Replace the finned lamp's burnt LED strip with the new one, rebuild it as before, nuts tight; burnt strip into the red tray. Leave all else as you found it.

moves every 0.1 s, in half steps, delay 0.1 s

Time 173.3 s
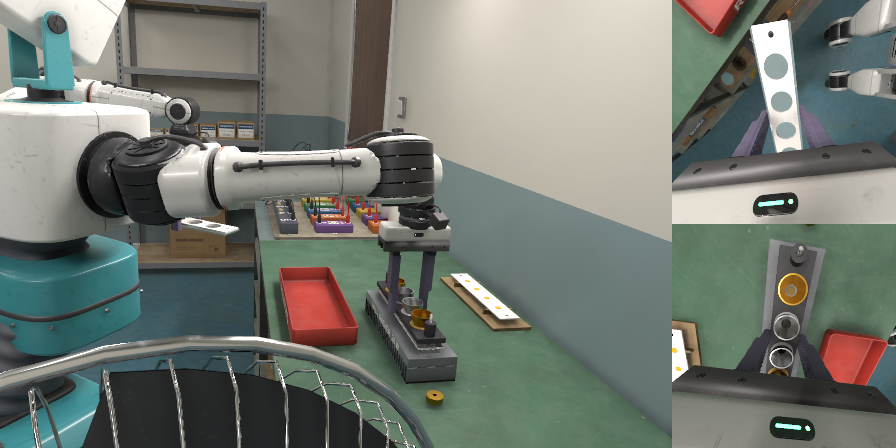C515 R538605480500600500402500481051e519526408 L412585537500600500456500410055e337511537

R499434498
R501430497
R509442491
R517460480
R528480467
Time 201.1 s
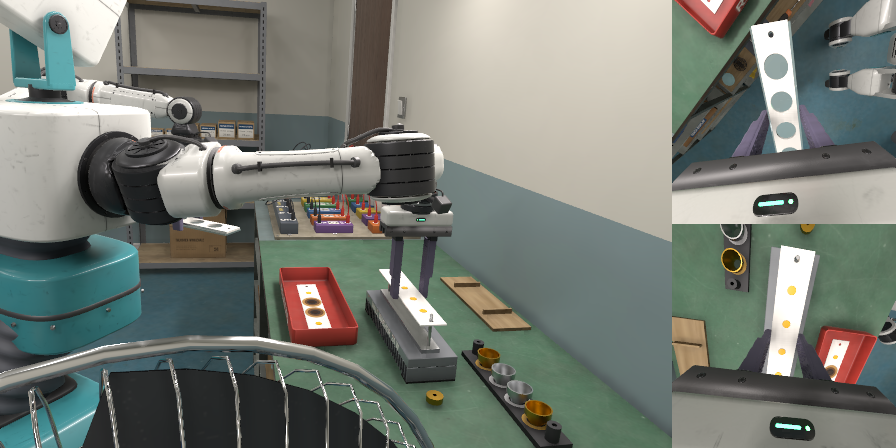C515 R538599480500600500402500482047e519525407 L413585537500600500455500411055e338511538

R500508500
hold
hold
R498500501
R498494501
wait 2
R500500500
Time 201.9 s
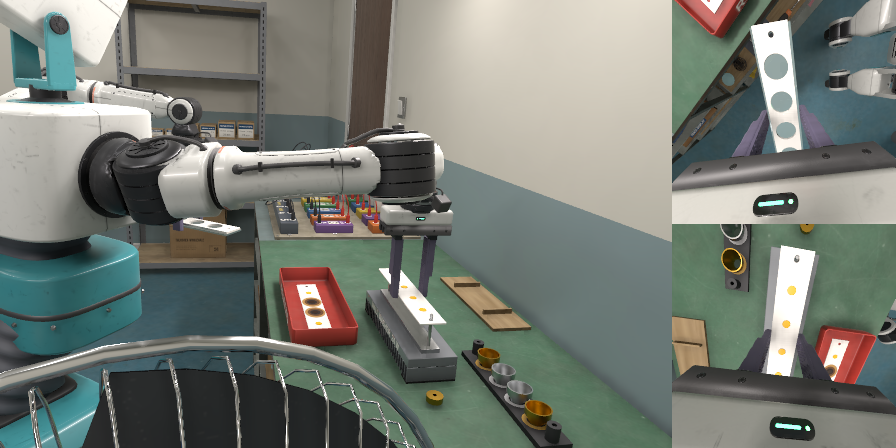C515 R538598480499600500402499482047e519524407 L413585537500600500455500411055e338511538

R501506502
R500508500
R500506500
R500504500
hold
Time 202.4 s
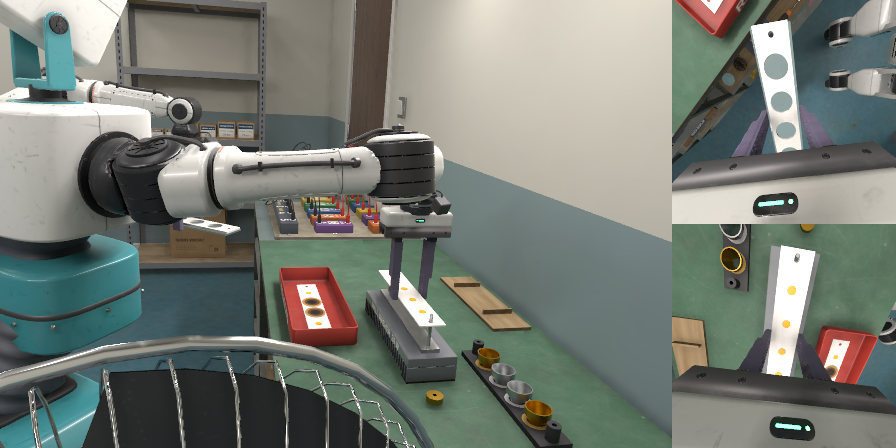C515 R538599480500600500402500482047e519525407 L413585537500600500455500411055e338511538

hold
hold
R499504498
R499512498
R500524500e500498504
R500532500
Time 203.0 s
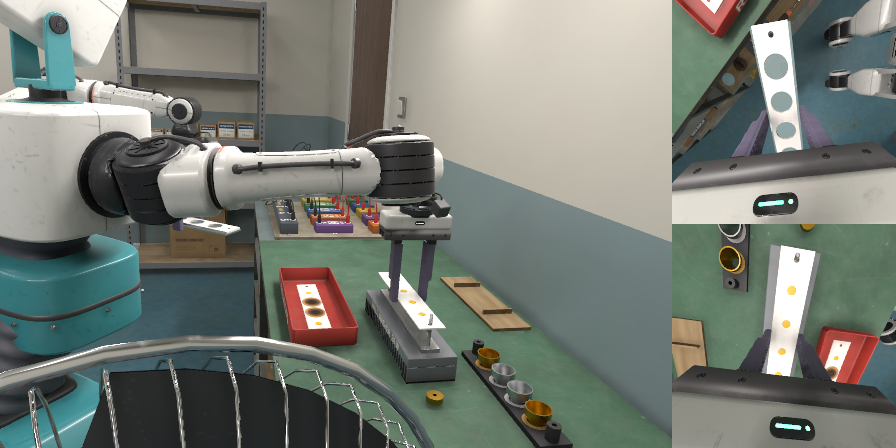C515 R538601480500600500402500481047e519525407 L413585537500600500455500411055e338511538

R500532500
R501530497
R500522500
R500514500500500500527
hold
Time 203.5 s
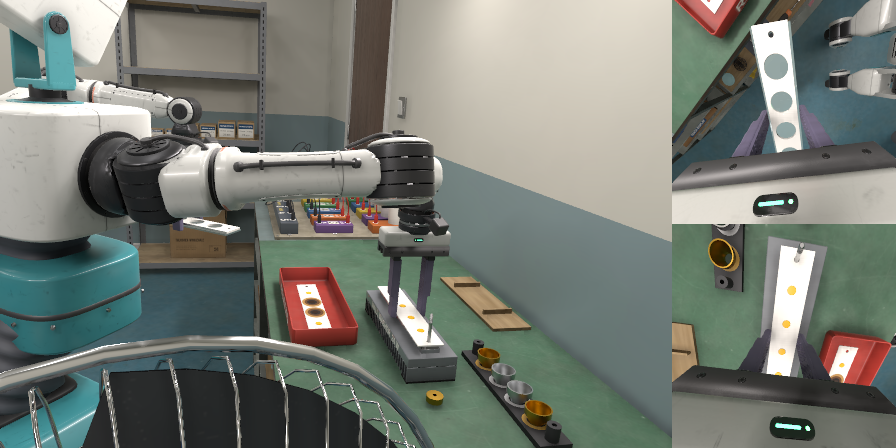C515 R538609480499600500402499482047e519526408 L413585537500600500455500411055e338511538

hold
hold
hold
hold
R500490500
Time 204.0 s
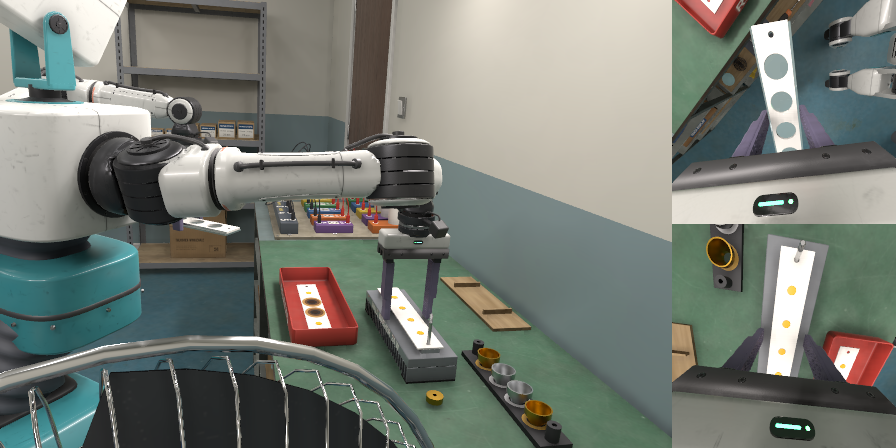C515 R538610480500600500402500481074e519527409 L413585537500600500455500411055e338511538

R502476499500500500508
R507460492
R517450480
R529450465
R542454451
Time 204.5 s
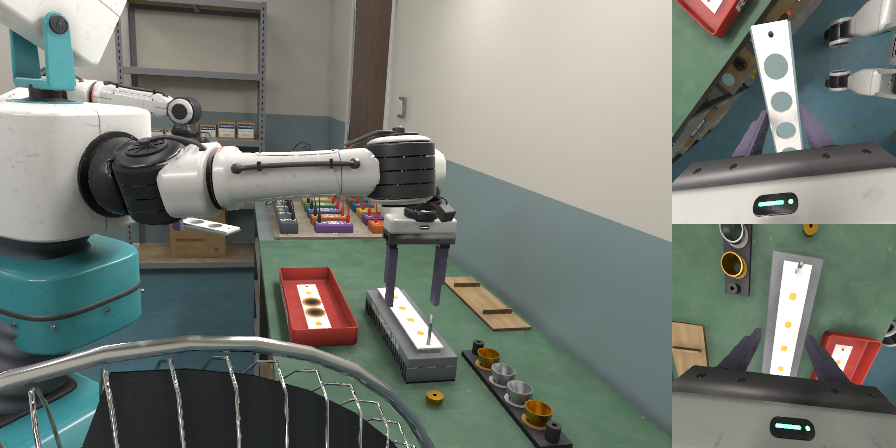C515 R540600477500600500402500481082e519525406 L413585537500600500455500411055e338511538

R554456438
R561456430
R563464426499502498500
R563476426
R561500427
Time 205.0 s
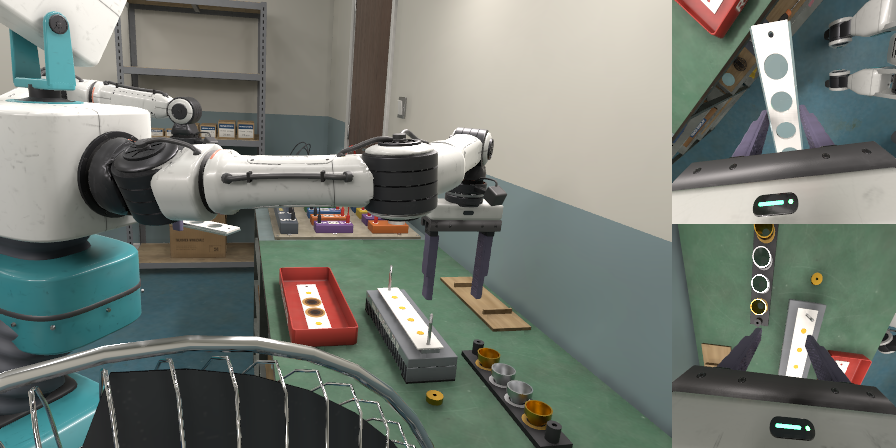C515 R556589459500600501402500482082e517526395 L413585537500600500455500411055e338511538

R561524427
R561544432
R557558436
R547570446
R535572459
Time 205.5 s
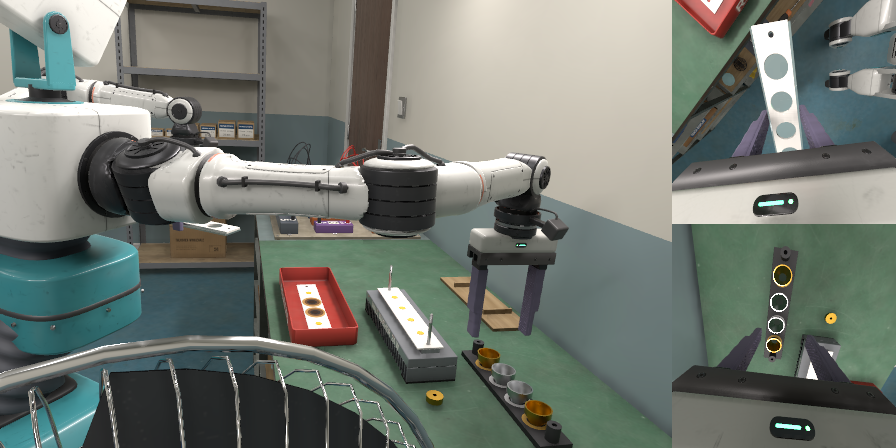C515 R572599440500600500402500482082e516530390 L413585537500600500455500411055e338511538

R523558475
R511538490
R503518496
hold
hold
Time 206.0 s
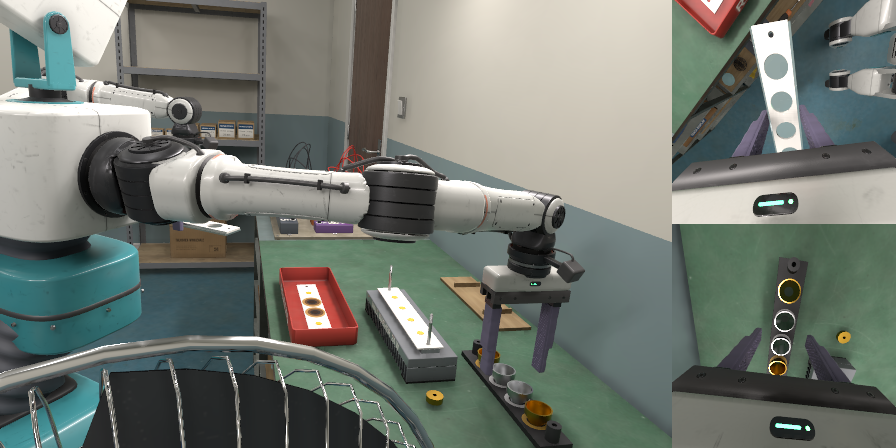C515 R576610435500600500402500482082e517532390 L413585537500600500455500411055e338511538

hold
R501514502e502494508
R503530501
R503542501
R501546502
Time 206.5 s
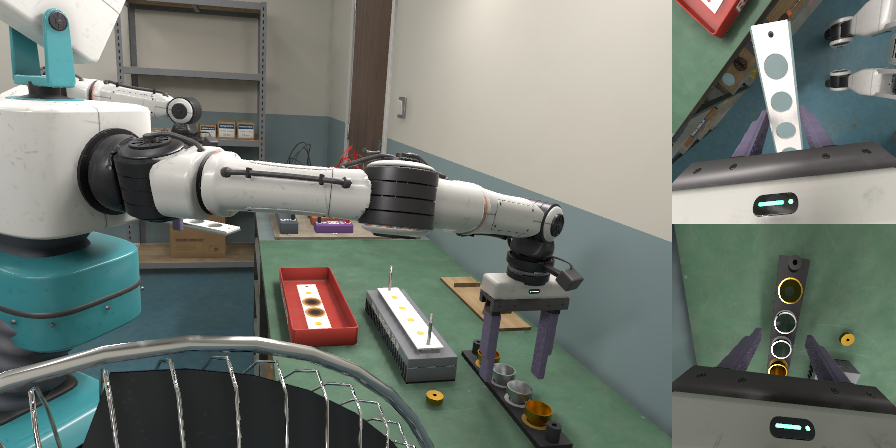C515 R576615436500600500402500482082e517531392 L413585537500600500455500411055e338510538

R500536500
R500522500
R500510500
hold
R500500500
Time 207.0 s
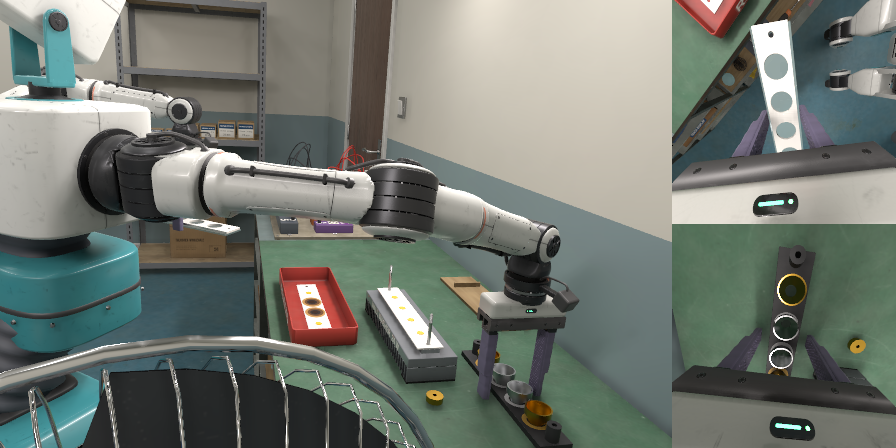C515 R576622436500600500402500482082e517533394 L413585537500600500455500411055e338511538

R500500500500500500464
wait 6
R500500500500500500493
R500500500500500500504
hold
hold
hold
hold
hold
R500492500
R500480500
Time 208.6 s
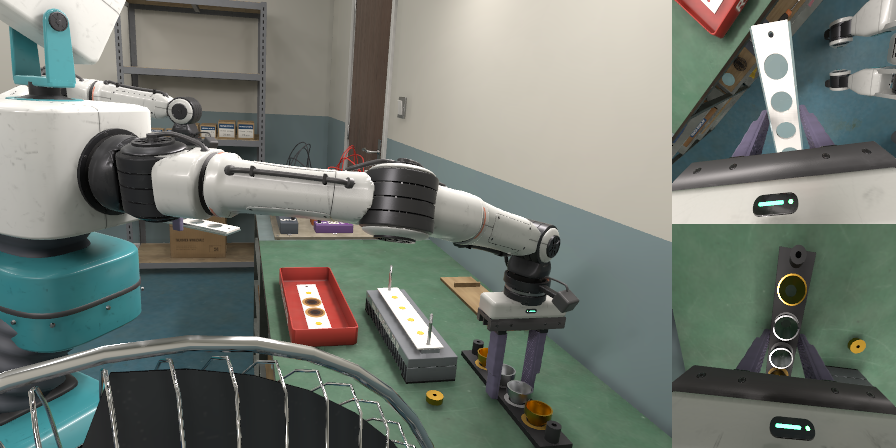C515 R576622436500600500402500482051e517533394 L413585537500600500455500411055e338511538

R496462502
R494444505
R486428516
R475424529
R463428542
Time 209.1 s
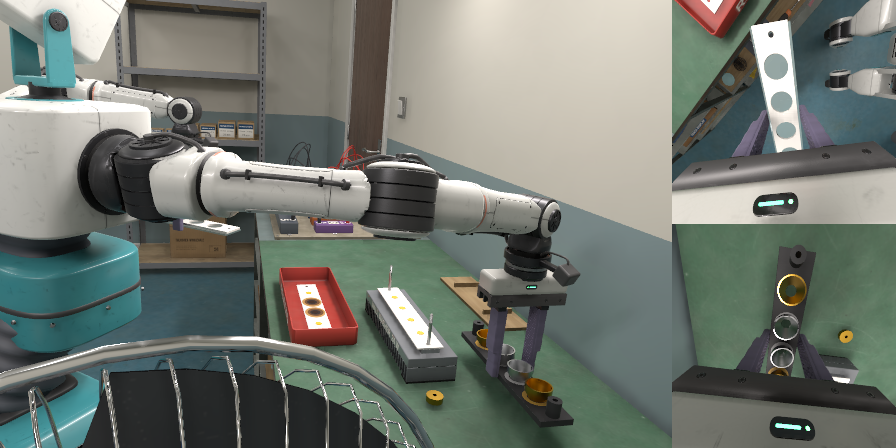C515 R575610437500600500402500482051e517531390 L413585537500600500455500411055e338511538

R454436551
R447444559
R441450564e503482519
R439454568e503478523
R439460570e504478529
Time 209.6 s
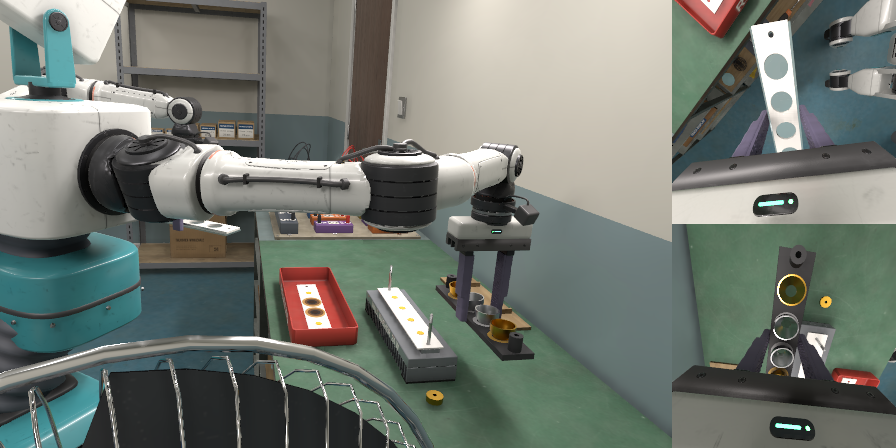C515 R562593452501600500402501482051e517528392 L413585537500600500455500411055e338511538

R438472571
R437482569
R441490564501498502500
R449494558
R457504547
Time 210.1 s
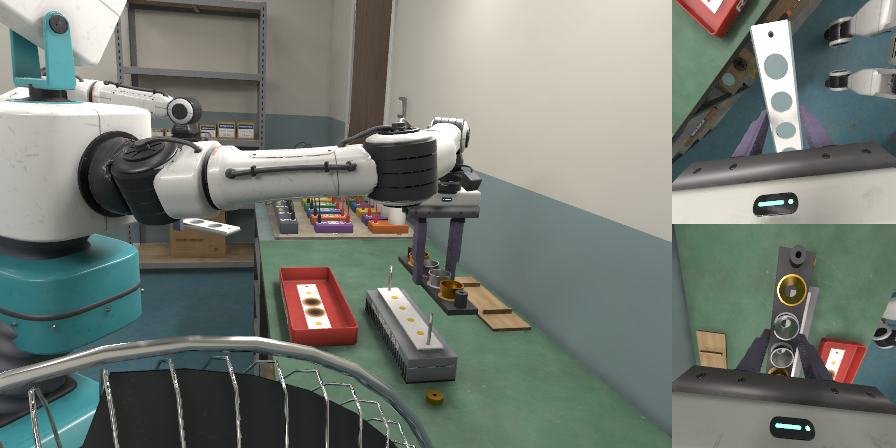C515 R545586471500600500402500482051e518523401 L413585537500600500455500411055e338511538

R469516536
R482520523
R490516512
R495510503
hold
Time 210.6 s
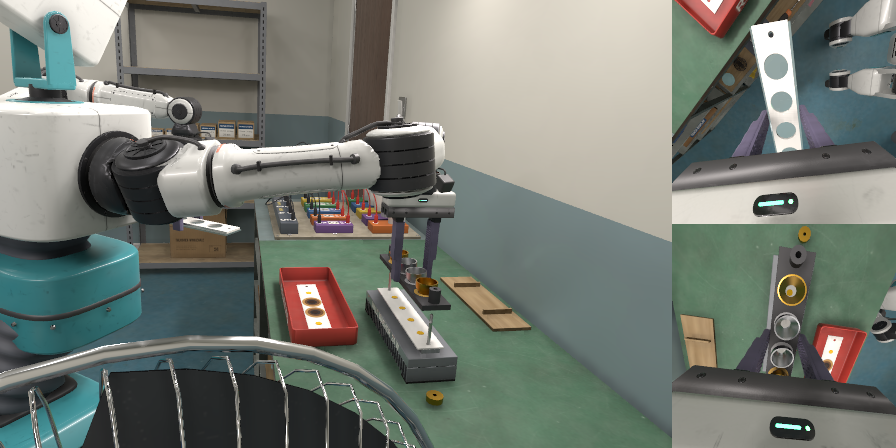C515 R538590479500600500402500482051e518522407 L413585537500600500455500411055e338511538

hold
hold
R501502502
R501508502
R500518500
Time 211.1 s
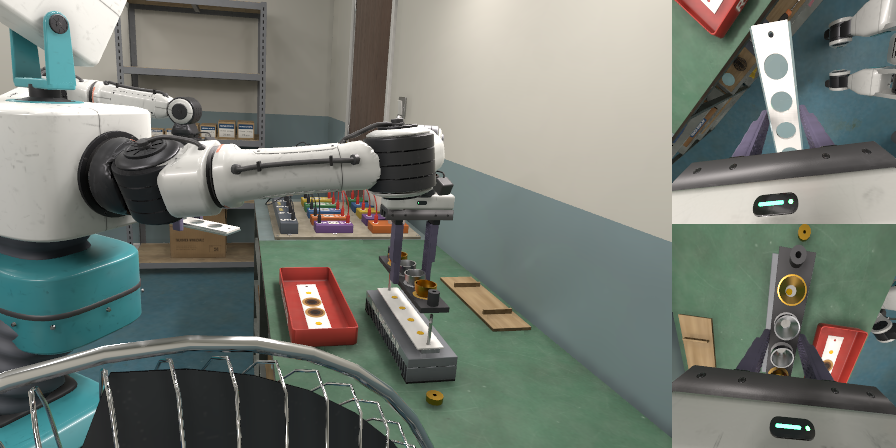C515 R538591479500600500402500482051e518523407 L413585537500600500455500411055e338511538

R500524500
R500526500e499500498
R500524500
R500516500
R500510500
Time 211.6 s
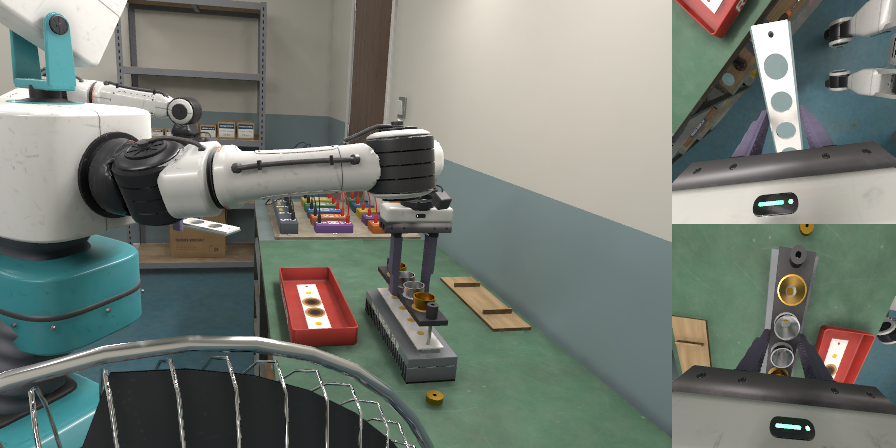C515 R538597480500600500402500482051e518523407 L413585537500600500455500411055e338511538

R500504500
hold
hold
R500504500
R499510498
R499510498
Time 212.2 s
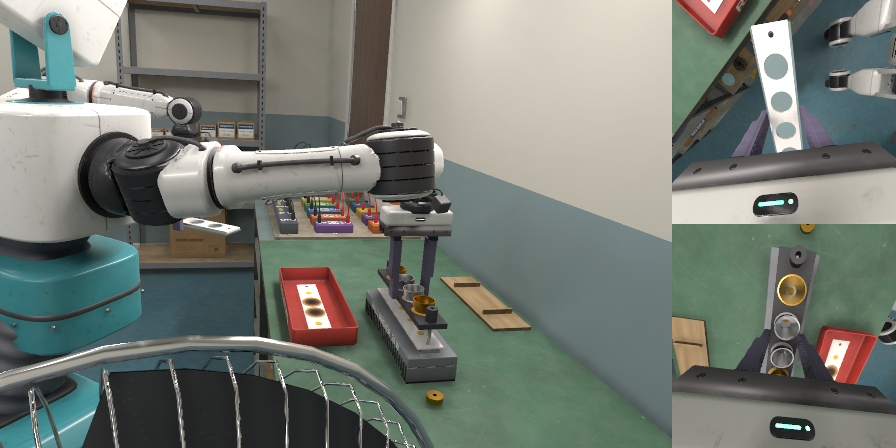C515 R538599480500600500402500482051e519524407 L413585537500600500455500411055e338511538

R500508500
hold
R500502500
hold
hold
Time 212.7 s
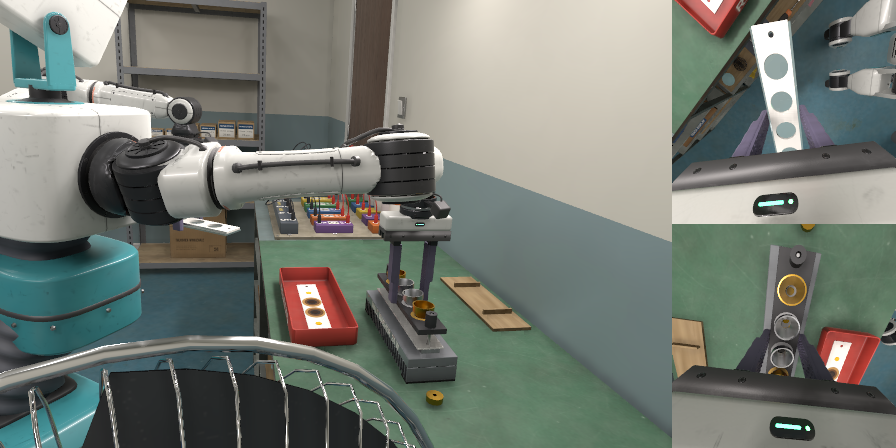C515 R538601480500600500402500482051e519524407 L413585537500600500455500411055e338511538

R500506500
R500514500
R500522500
R500526500
R500522500
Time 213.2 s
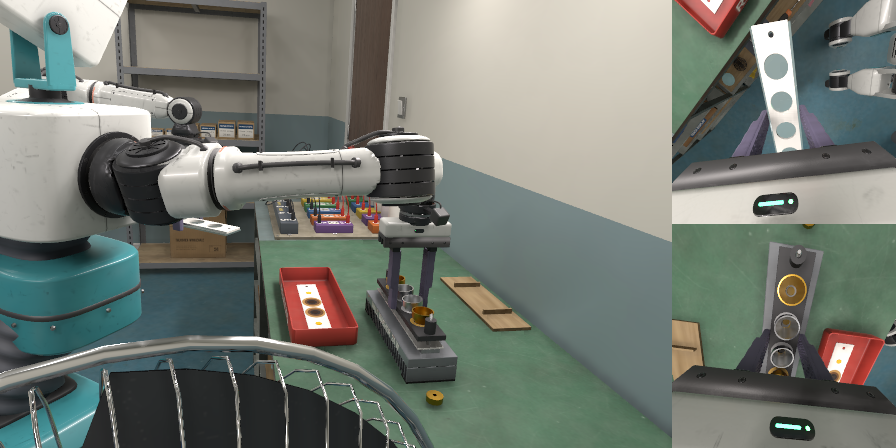C515 R538605480500600500402500482051e519525408 L413585537500600500455500411055e338511538

R500516500500502500526
R500508500
R499504498500500500500
hold
hold
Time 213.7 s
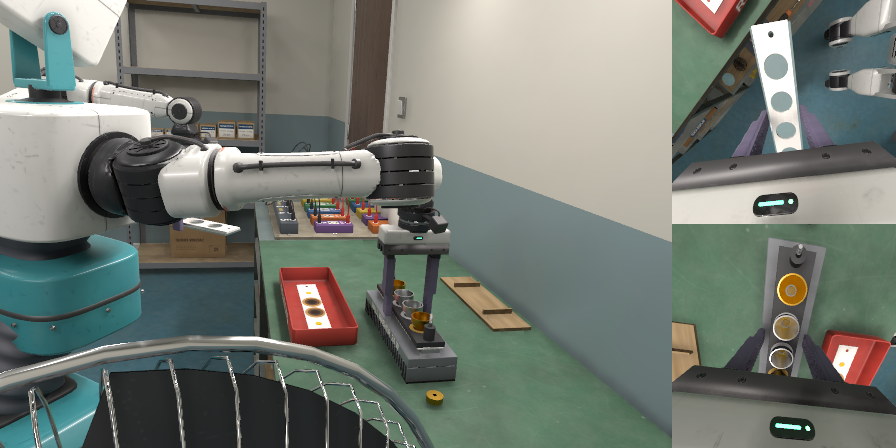C515 R538608480500600500402500482077e519526408 L413585537500600500455500411055e338511538

hold
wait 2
R500492500
R500480500
R500464500
R498450501
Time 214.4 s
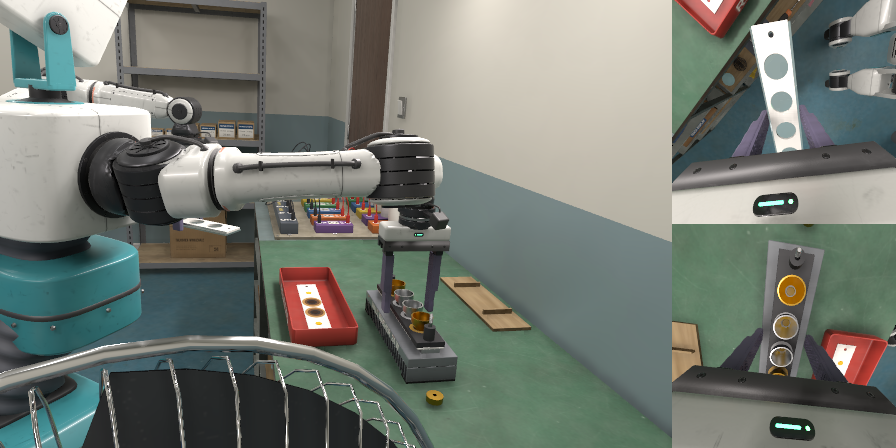C515 R538605479500600500402500482077e519526408 L413585537500600500455500411055e338511538

R494446505500496500500
R489450513500492500500
R475462526500484500500
R463472537500476500500e497478529
R447478550500466500500
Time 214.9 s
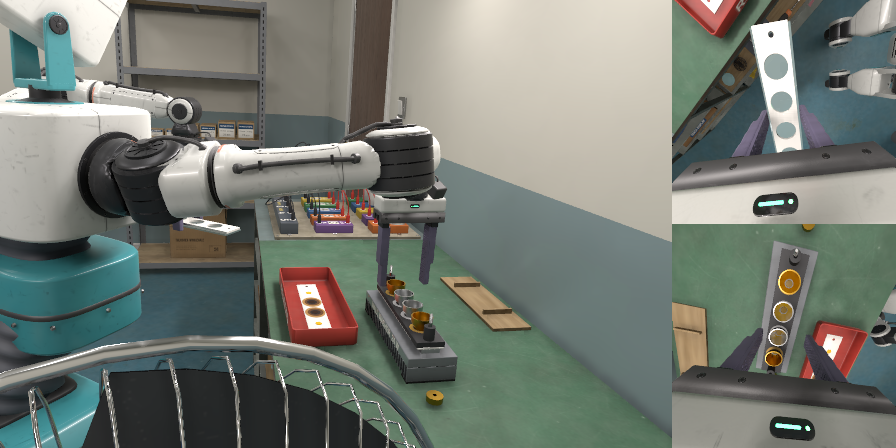C515 R534592484500600501404500473077e518523409 L413585537500600500455500411055e338511538

R438482562500460500500
R432488569498456501500
R429492571500454500500
R427496572500452500500
R427500572500452500500e479488572
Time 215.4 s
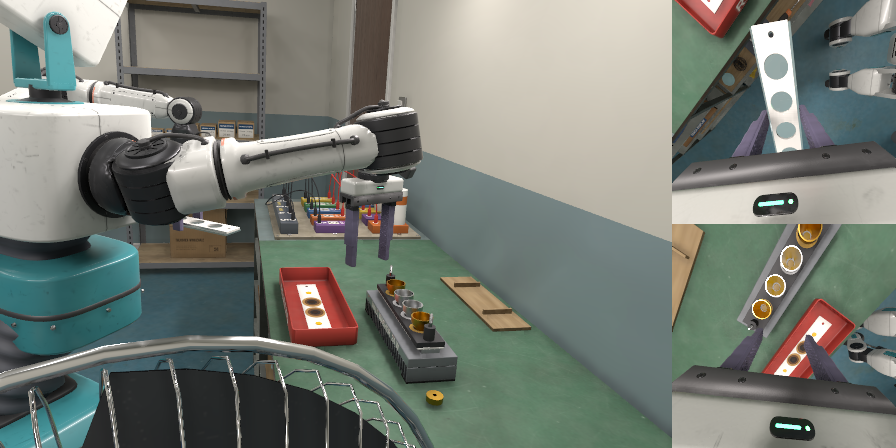C515 R516588501500600500422500438077e516518424 L413585537500600500455500411055e338511538

R428500574501452502500e474488575
R429502571501454502500
R430502570503456501500
R435502565502458499500
R444500556502464499500
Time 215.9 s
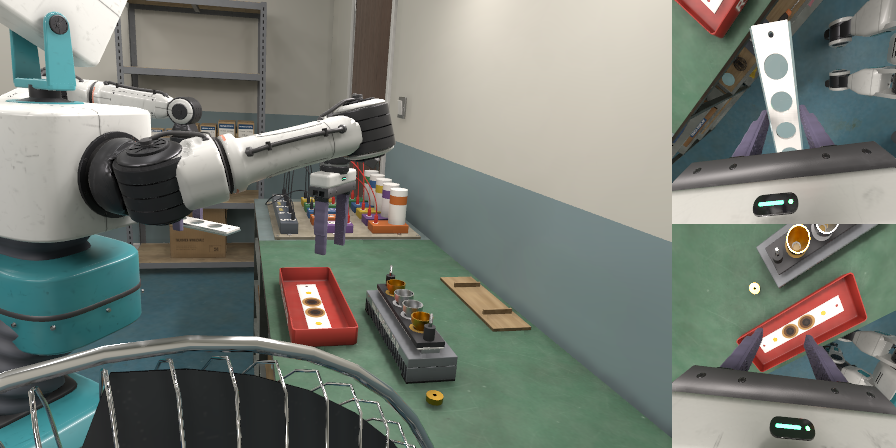C515 R496589521500600500456500410077e509516445 L413585537500600500455500411055e338511538

R455500544500470500500
R470500529501480502500
R484500517503490501500
R495500507502496499500
hold
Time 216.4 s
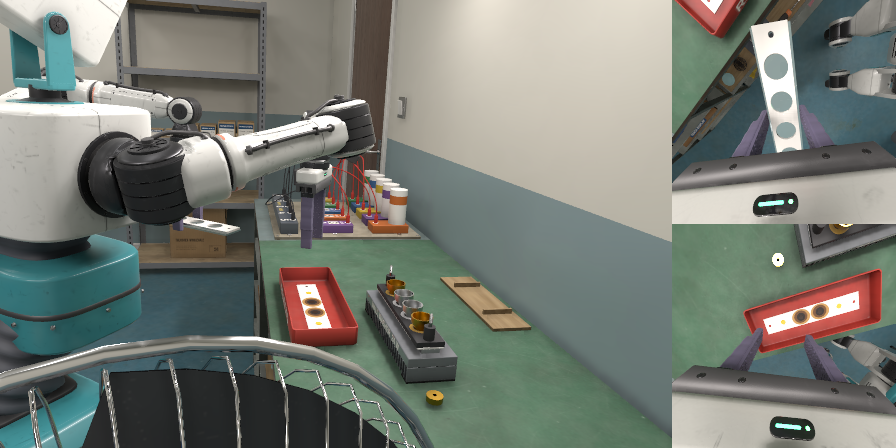C515 R487589530500600500476500403077e502517456 L413585537500600500455500411055e338511538

R500500500
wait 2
B501500495
B502500486
B504500476
R502500499 B505500466
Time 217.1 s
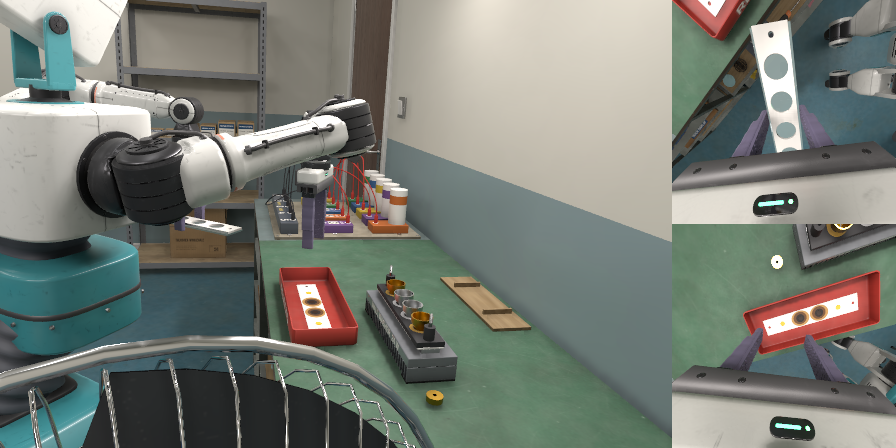C515 R489589528500600500474500403077e503517454 L415585537500600500454500411055e340511539

L502498499 B507500457
R501500497 B508500449
L502500499 B509499442
R502500499 L502500499 B510499435
B511499430
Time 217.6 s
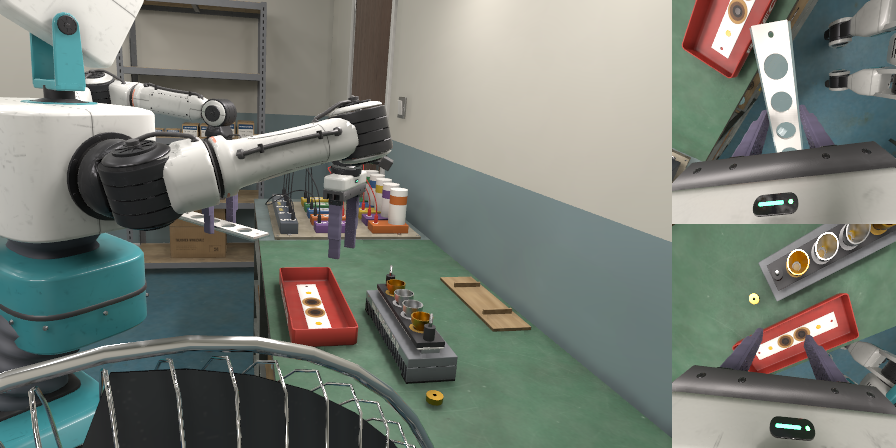C515 R507589511500600500458500409077e508517436 L436585533500600500439500421055e363511548

B511499426
B512499423
R501500497 B512499421
L502498499 B512499420
B512499421
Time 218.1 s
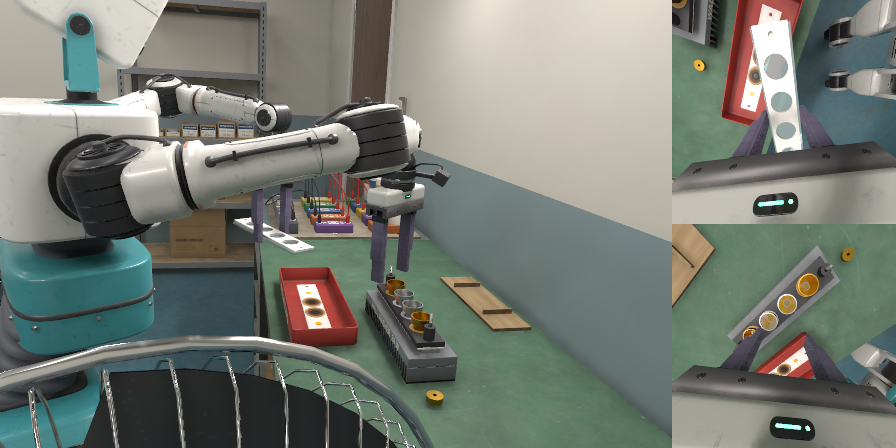C515 R530589477500600500434500425077e509517405 L468585518500600500419500441055e402511554

B512500424
R498500501 B511500428
B510499432
B509499437
B509499444
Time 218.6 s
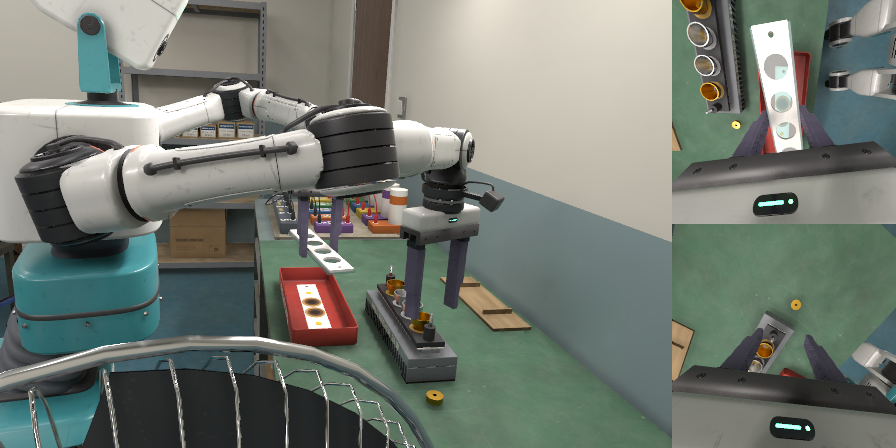C515 R542589439500600500415500447077e502517375 L494585495500600500406500466055e441511548

B508500452
L499500503 B506500460
R499498503 B504500469
R499498503 L498498501 B503500479
L498498501 B502500490
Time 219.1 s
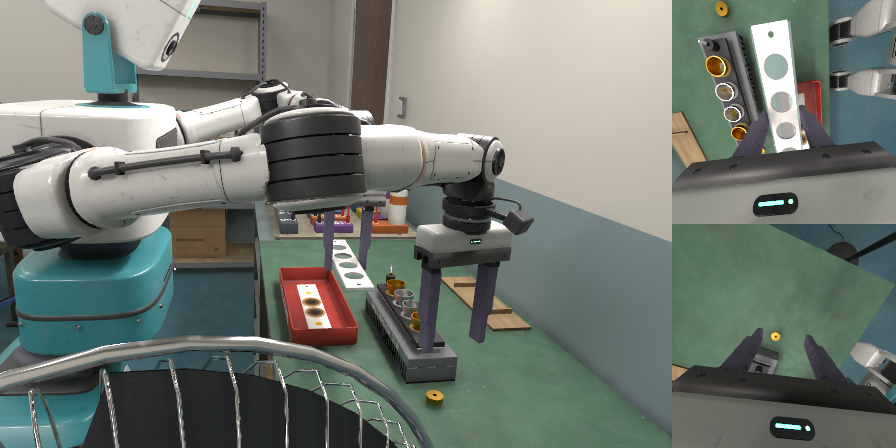C515 R544589414500600500407500462077e493517358 L506585478500600500401500483055e463511539

R501500502 L499498503
hold
hold
R500500500
hold
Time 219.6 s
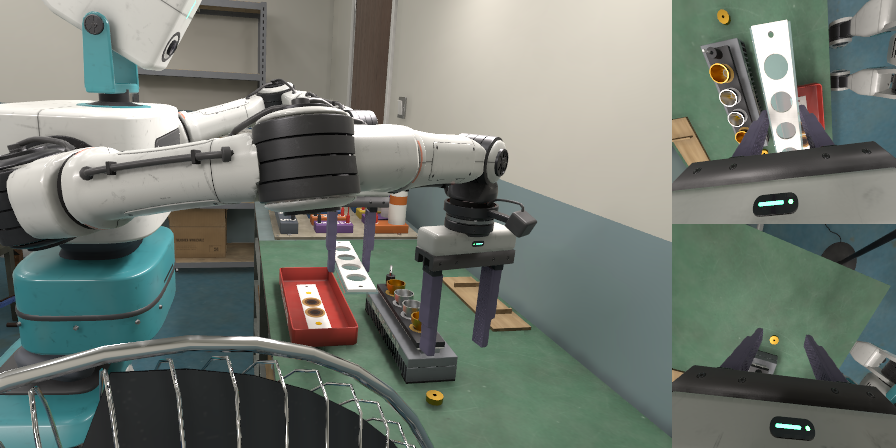C515 R544589412500600500407500464077e492517357 L507585477500600500401500485055e465511538

hold
L507500501
L516500501
L530500502500498500500
L547502505
L565504507500498500500
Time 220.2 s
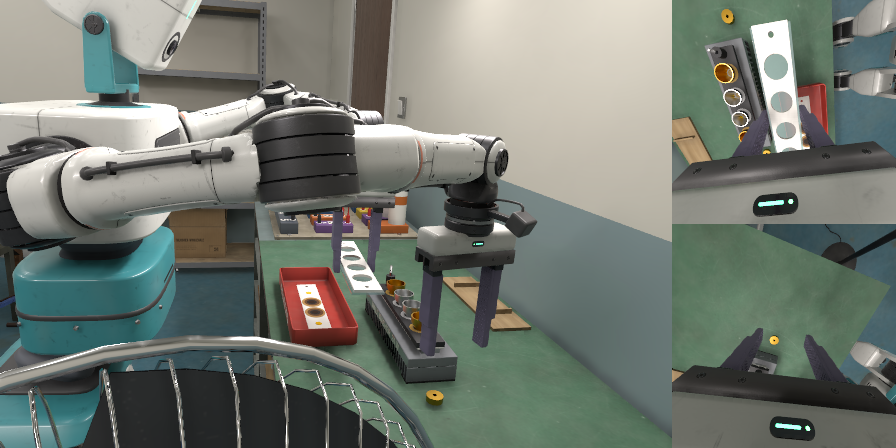C515 R544589412500600500407500464077e492517357 L511585477500600500401500485055e466512537

L576504508
L581504508501496497500e524512456
L575506506501496497500e522510452
L562516506e519516459
L546524506501498497500
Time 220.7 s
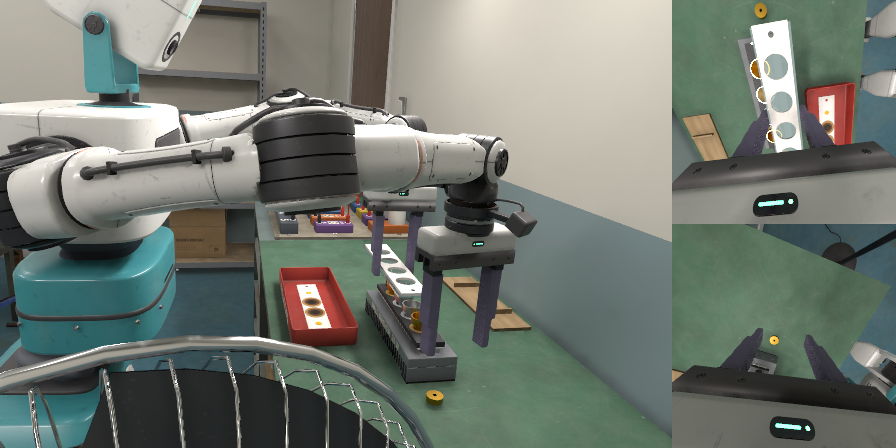C515 R544589412500600500407500464077e492517357 L531587479499600500402499482055e473516526

L529524503
L513518500
L507508501
hold
hold
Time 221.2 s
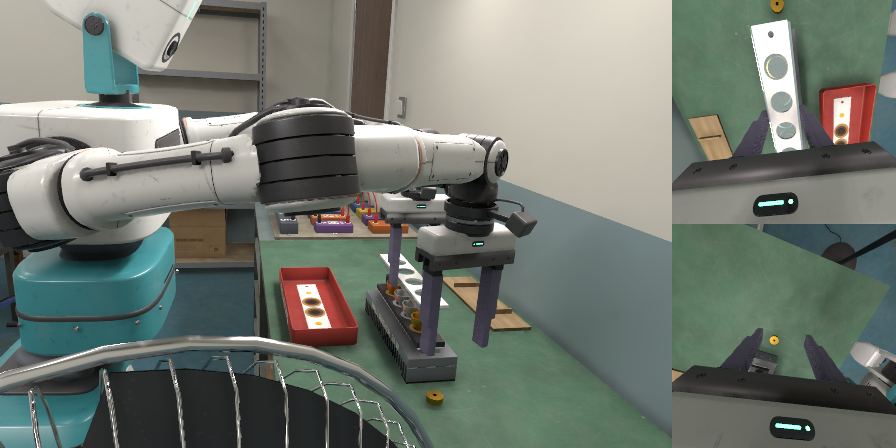C515 R544589412500600500407500464077e492517357 L538592480500600500402500481055e475520521

hold
L498504501
L498510501
L500518500
L499524498
L499526498
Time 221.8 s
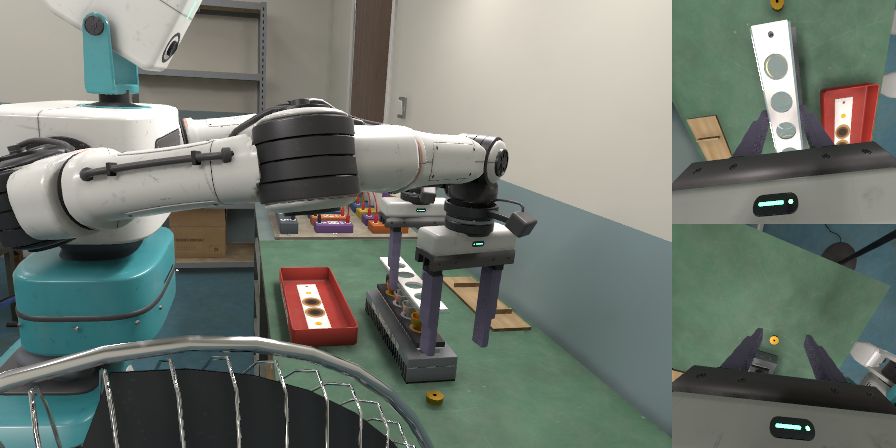C515 R544589412500600500407500464077e492517357 L538595480500600501402500481055e475521521

L500524500
L500518500
L500510500
hold
L500500500
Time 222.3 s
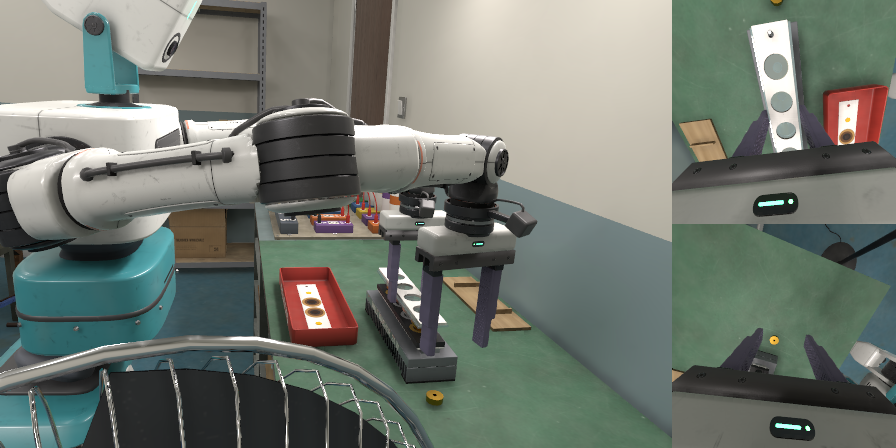C515 R544589412500600500407500464077e492517357 L538600480500600500402500481055e476524521

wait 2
L500500500
L500502500
L500502500
L500502500
hold
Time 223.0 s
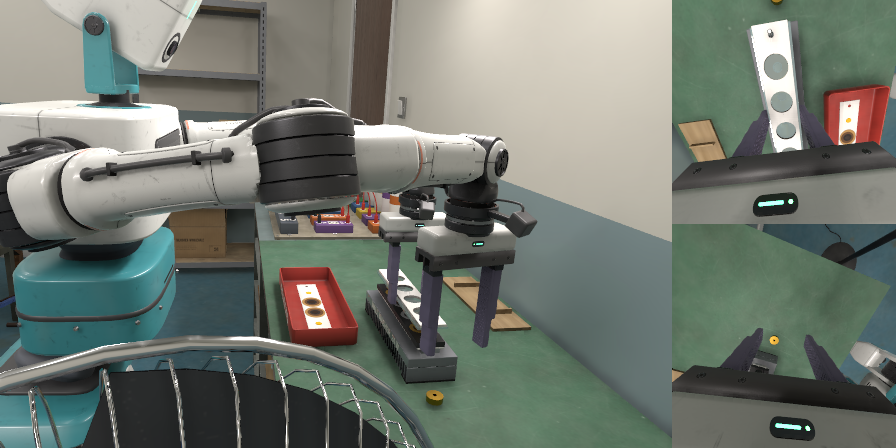C515 R544589412500600500407500464077e492517357 L538601480500600500402500481055e476525521

hold
hold
L498500501500500500527
hold
L500500500
hold
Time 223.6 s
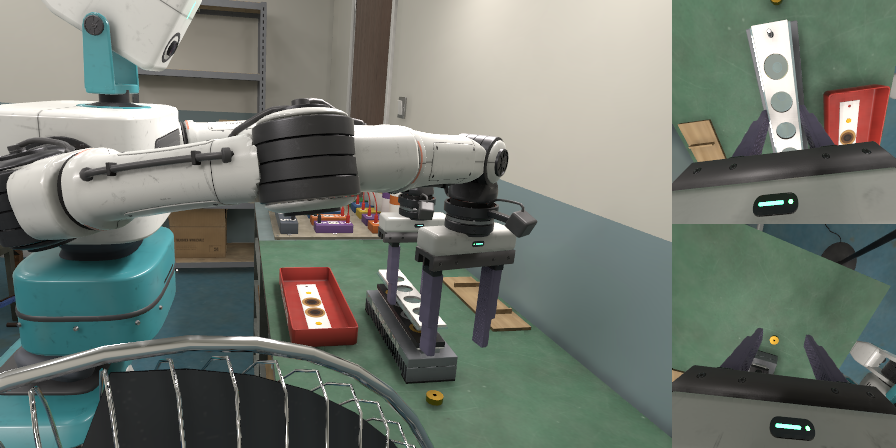C515 R544589412500600500407500464077e492517357 L538601480500600500402500481066e476525522

hold
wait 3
R500494500 L500490500
R500486500 L500476500
R500474500 L499458503500494500500e497474499
R500468500 L497450511500486500468e494466505
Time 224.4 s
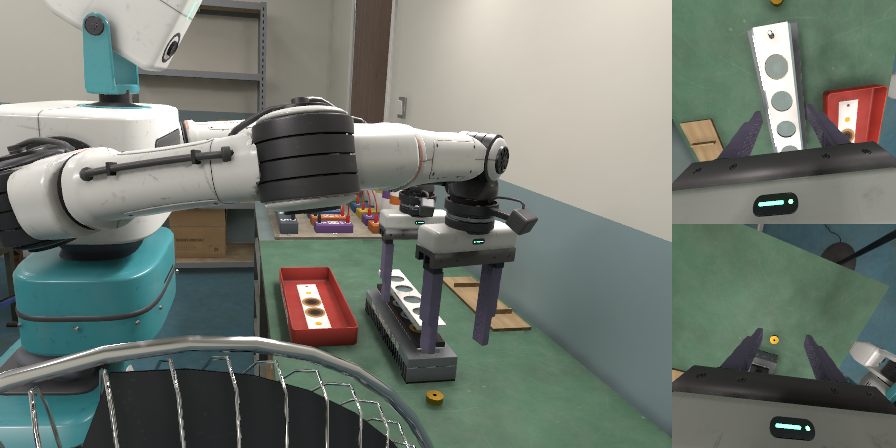C515 R544587412500600500407500464077e492517357 L538599480500600500402500481082e476524522

R500472500 L494458523500470500500
R498482501500500500473 L490474537500452500500
R499494503500498500500 L488484551498432501500
R501504506500496500500 L485490562498416501500
R500518513500492500500 L482494566501408502500e476484544
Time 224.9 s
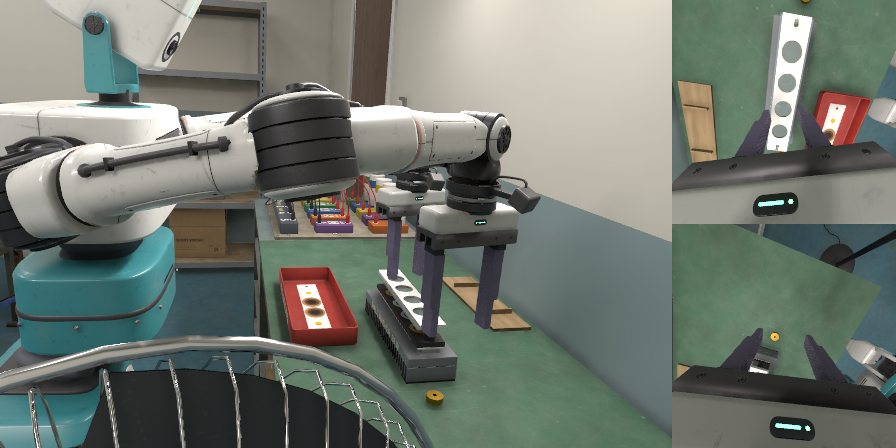C515 R544582412501600500407501463077e492514358 L536590487501600500415501447050e472518528

R499528519500488500500 L481494568501406502500e473480543
R498542526500482500500 L481494568500406500500e471484544
R500552534500476500500 L482496570500406500500e472488542
R500558538500472500500 L482498570501408502500
R498560539500472500500 L483498567500408500500
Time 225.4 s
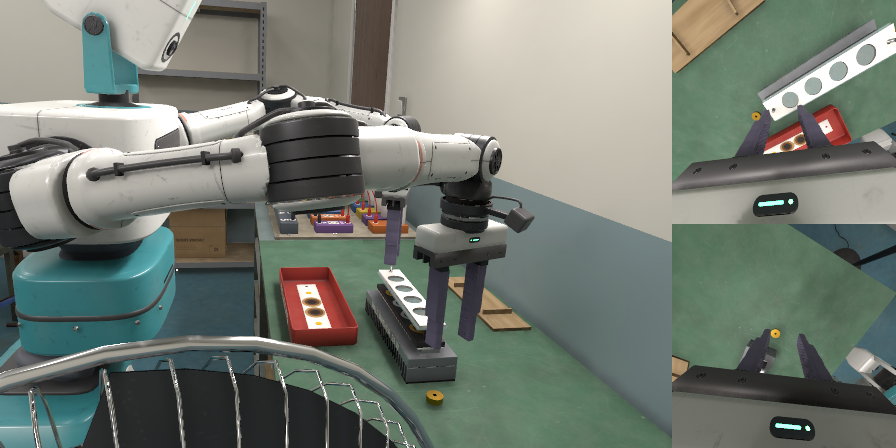C515 R544591418500600500413500450050e494518362 L531588506500600500487500401050e464514541

R497558538500474500500 L481498568500406500500
R499548532500478500500 L483498567500408500500e469490532
R499534523500484500500 L486510559500418500500e475496526
R499524516502488499500 L487528549500432500500e482508523
R500516509 L489552535501452502500e492518515
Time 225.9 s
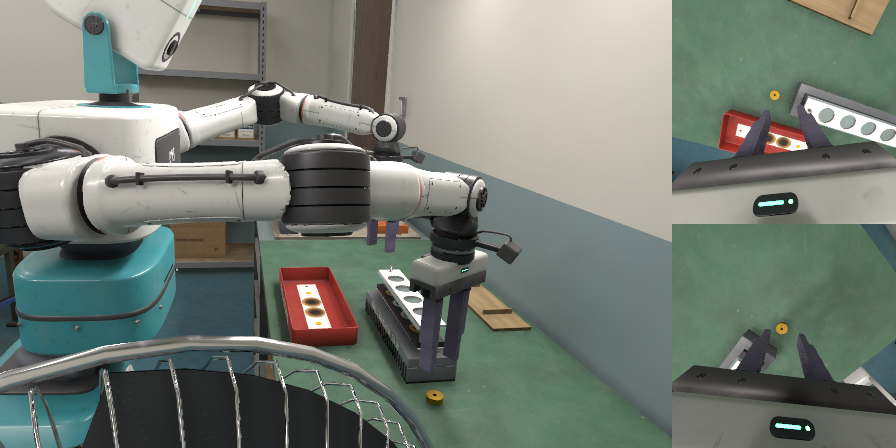C515 R543604427500600500426500432050e496526370 L526588524501600500566500425050e456513551

R502510504500498500500 L495572521500470500500e500526509
R501514502 L497580508500486500500e508530503
R500522500 L499574503
R499520498 L500554500
R499516498 L500534500
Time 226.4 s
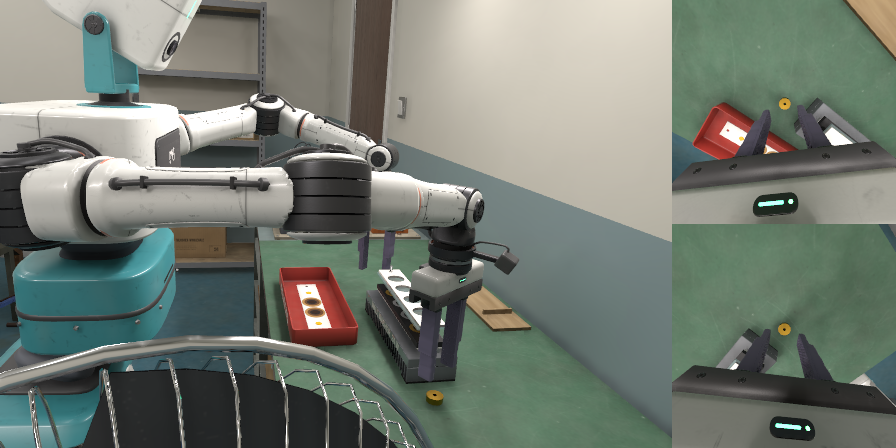C515 R543609429500600500429500430050e497528371 L525607530500600500583500445050e456519553

R500508500 L500514500
hold
hold
R500510500 L502510499
R500522500 L502524499
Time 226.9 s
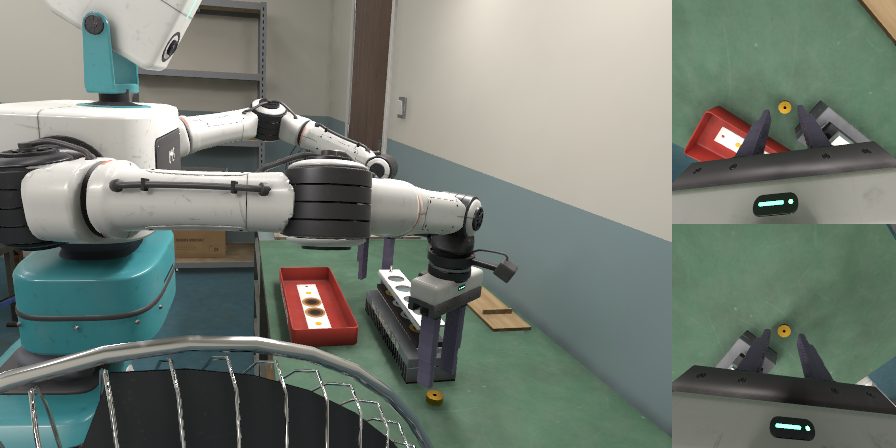C515 R543611429500600500428500430050e497529371 L525611530500600500583500444050e457522553

R501540497 L503540501
R501548497 L503548501
R502538499 L502538499
R500520500 L500520500
R500506500 L500508500
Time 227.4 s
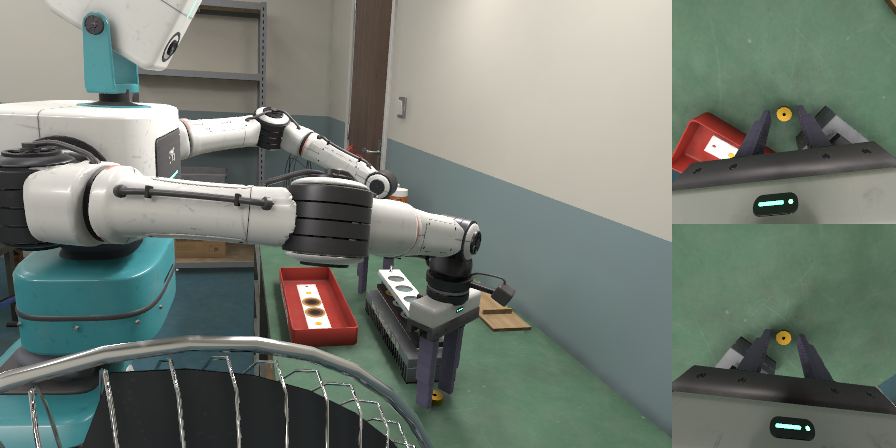C515 R543621428500600500428500430050e497534372 L525621530500600500583500444050e459527552

L500502500
hold
R500500500500500500472 L500500500500500500472
hold
hold
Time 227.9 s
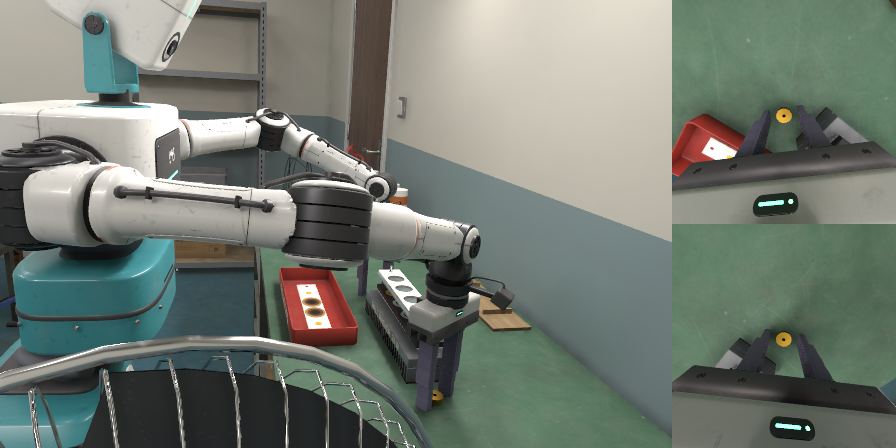C515 R543622428500600500428500430050e497535372 L525622530500600500583500444048e459527552

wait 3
L500500500500500500494
R500500500500500500494
hold
hold
R500490500 L500490500
R500476500 L500478500e498486501
R501452502500498500500 L500456500e496476502
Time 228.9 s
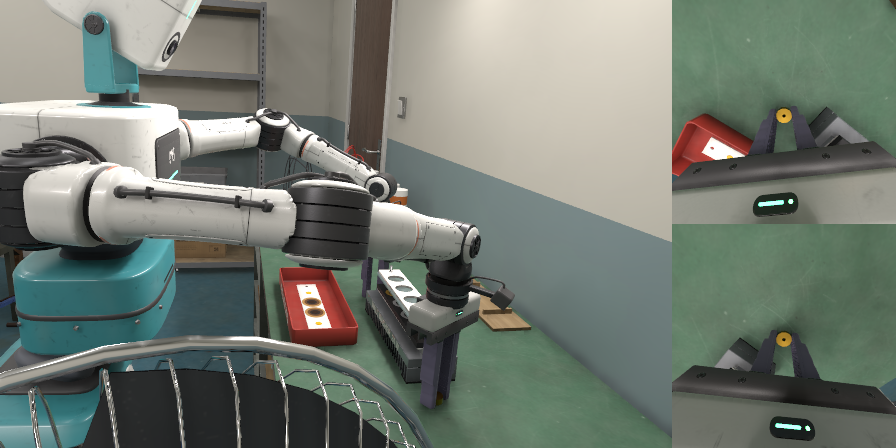C515 R543621428500600500428500430027e497534372 L525621530500600500583500444027e459527552

R500432504500494500500 L501438497500496500500e494468501
R498418510500480500500 L503424492500482500500e495464498
R500410518500462500500 L505418484500468500500e498460492
R500412530500442500500 L508422473498450501500e503460485
R499422537500426500500 L511430465498434501500e510464477
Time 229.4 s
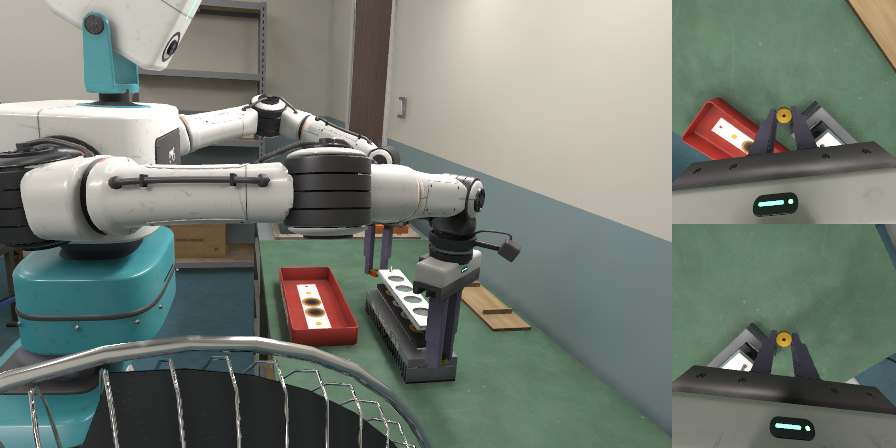C515 R544602430500600500440500420027e497525372 L526604528501600500590500456027e457518552

R500438543500416500500 L514434461500422500500e514462470
R501456545500412500500 L515442459501418502500
R501478545500410500500 L515464456500416500500
R500498543500412500500 L514490457500416500500
R500510538499420498500 L513504464500426500500
